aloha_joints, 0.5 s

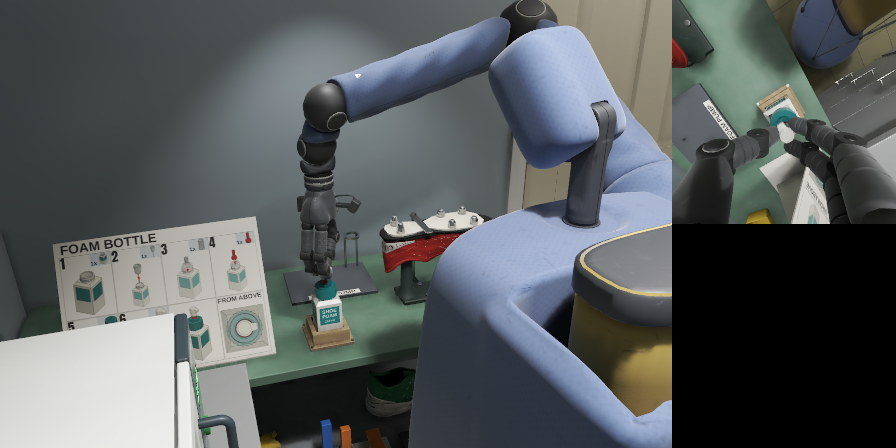R joints 122 7 -105 107 -69 31 51, 609 158 176, -6 2 -100, -76 65 6, 7, tips 0 -16 175, 15 15 178, -15 11 176. Torso joints 534. Base. Camera -470 489 780, 86 -29 -41, -34 -94 -5
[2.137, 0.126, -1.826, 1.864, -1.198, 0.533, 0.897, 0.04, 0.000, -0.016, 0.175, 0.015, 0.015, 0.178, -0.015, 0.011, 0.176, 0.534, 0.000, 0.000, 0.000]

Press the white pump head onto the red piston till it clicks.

[2.143, 0.128, -1.820, 1.865, -1.204, 0.538, 0.896, 0.00, 0.000, 0.007, 0.164, 0.015, -0.006, 0.169, -0.015, -0.005, 0.169, 0.535, 0.000, 0.000, 0.000]
